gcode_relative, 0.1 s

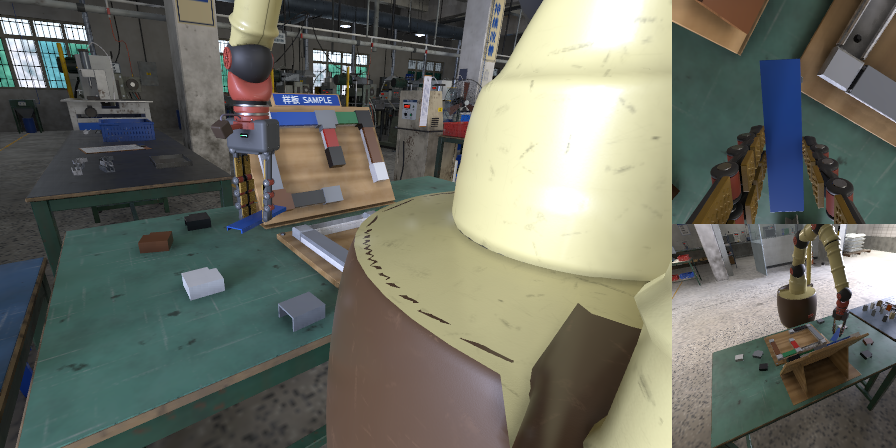R 558 -96 87, 1 1 -100, -95 -30 -1, 35. Base. Camera 9 291 307, 61 -71 -36, -75 -66 2

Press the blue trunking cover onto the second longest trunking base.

G91 G1 X-10.4 Y-27.3 Z-1.0 A0.0 B0.0 C-4.9 S0.0
